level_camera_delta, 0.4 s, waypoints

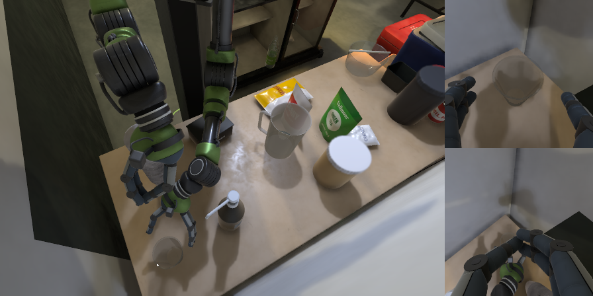R -143 436 141, -30 76 -58, -95 -20 23, 0, tips 0 -3 145, 12 5 146, -12 5 146. L -152 767 122, -17 64 -74, -97 0 22, 122, tips 0 70 146, 12 -69 147, -12 -69 147. Camera 1662, 1 87 49, 100 -1 0

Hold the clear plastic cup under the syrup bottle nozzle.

R500500500t500501499i500499500m500499500 L491558454500500500490t500493501i500506501m500506501
